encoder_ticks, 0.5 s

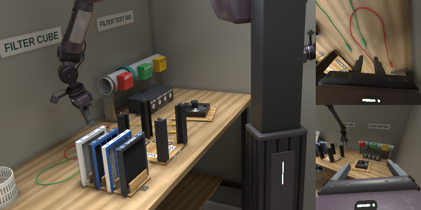R joints 12 79 -80 101 25 54 -145, 324 -208 1045, 33 94 -7, 93 -32 17, 110. L joints -15 88 -44 70 -32 30 9, 214 599 899, 4 -26 -97, 94 33 -5, 32. Torso joints 930. Base. Camera -1189 544 1425, 93 -14 -33, -18 -98 -8
2189,2946,1143,3196,2333,2663,401,110,1875,3049,1544,2849,1681,2388,2145,32,930,0,0,2048

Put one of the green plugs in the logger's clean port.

2190,2945,1144,3195,2332,2663,402,110,1696,2989,1498,2754,2175,2539,2587,32,930,0,0,2048
